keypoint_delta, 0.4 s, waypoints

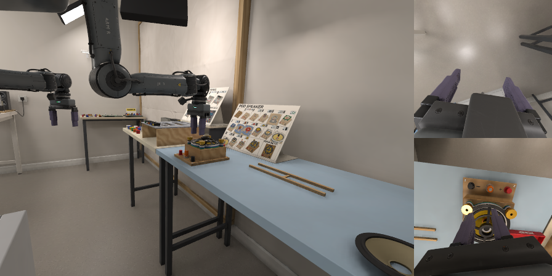R -36 124 833, 0 100 0, -78 0 63, 36. L -713 128 946, 0 100 0, 100 0 -1, 94. Camera 1055, 1 18 98, 100 -4 0

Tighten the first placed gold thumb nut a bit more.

R508500488512500538488500462 L500499500
